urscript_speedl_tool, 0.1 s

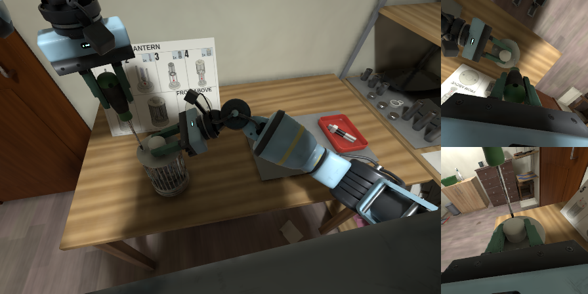R -158 392 313, -94 31 -17, -18 1 98, 40. L -196 241 306, 1 100 -1, -88 0 -48, 32. Base. Head -12 52. Camera 1338, 0 79 61, 100 0 0

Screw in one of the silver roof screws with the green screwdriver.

speedl(in_tool([0.000, 0.000, 0.000, 0.00, 0.00, 0.00]), a=5) # right
rq_move(252) # right
speedl(in_tool([0.004, 0.001, 0.005, 0.02, 0.00, -2.07]), a=5) # left
rq_move(255) # left
set_base([0.000, 0.000, 0.00])
set_head([0.00, 0.00])
